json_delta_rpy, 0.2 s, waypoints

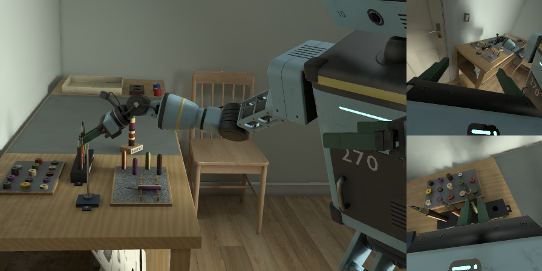R 361 -870 95, 69 -45 -57, -55 -84 1, 14. L 405 109 393, 21 -95 -23, -98 -21 -5, 110. Base. Camera 1001 497 587, -61 -74 -30, -78 62 6

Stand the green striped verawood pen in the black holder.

{"right": {"position": {"x": -0.2, "y": 0.2, "z": -0.2}, "rotation": {"roll": 0.3, "pitch": -0.1, "yaw": 0.1}, "grip": 0.00}, "left": {"position": {"x": -0.1, "y": 0.0, "z": -0.1}, "rotation": {"roll": 0.0, "pitch": -0.1, "yaw": 0.0}}, "base": {"forward": 0.2, "left": 0.5, "turn_left": 0.0}}
